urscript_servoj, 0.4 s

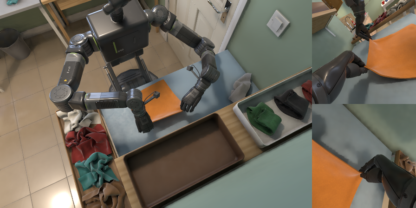R joints 108 31 -95 98 -106 78 -111, 547 -90 76, -19 0 -98, 98 0 -19, 0, tips 15 45 124, 25 55 127, 2 47 126, -13 47 122, -28 49 109. L joints 61 39 -36 96 89 -72 -31, 545 128 77, 10 -27 -96, -34 89 -28, 0, tips 14 -47 124, 16 -59 127, 4 -49 124, -12 -47 121, -28 -49 109. Torso joints 193. Base. Camera 846 -160 1043, -37 15 -92, 45 89 -3
servoj([1.8907, 0.5430, -1.6634, 1.7117, -1.8543, 1.3689, -1.9369]) # right
rq_move(255) # right
set_thumb([0.015, 0.045, 0.124]) # right
set_index([0.025, 0.055, 0.127]) # right
set_middle([0.002, 0.047, 0.126]) # right
set_ring([-0.013, 0.047, 0.122]) # right
set_little([-0.028, 0.049, 0.109]) # right
servoj([1.0731, 0.6868, -0.6213, 1.6755, 1.5563, -1.2523, -0.5356]) # left
rq_move(255) # left
set_thumb([0.014, -0.047, 0.124]) # left
set_index([0.016, -0.059, 0.127]) # left
set_middle([0.004, -0.049, 0.124]) # left
set_ring([-0.012, -0.047, 0.121]) # left
set_little([-0.028, -0.049, 0.109]) # left
set_torso([0.193])
set_base([0.000, 0.000, 0.0000])

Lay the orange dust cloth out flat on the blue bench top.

servoj([1.8453, 0.4714, -1.6661, 1.5060, -1.8190, 1.3328, -2.0691]) # right
set_thumb([0.019, 0.073, 0.110]) # right
set_index([0.019, 0.033, 0.118]) # right
set_middle([0.005, 0.039, 0.121]) # right
set_ring([-0.013, 0.048, 0.122]) # right
servoj([1.1007, 0.6064, -0.6290, 1.4784, 1.5854, -1.2583, -0.7065]) # left
set_thumb([0.019, -0.078, 0.109]) # left
set_index([0.019, -0.038, 0.119]) # left
set_middle([0.005, -0.043, 0.121]) # left
set_ring([-0.012, -0.048, 0.122]) # left
set_little([-0.028, -0.050, 0.109]) # left
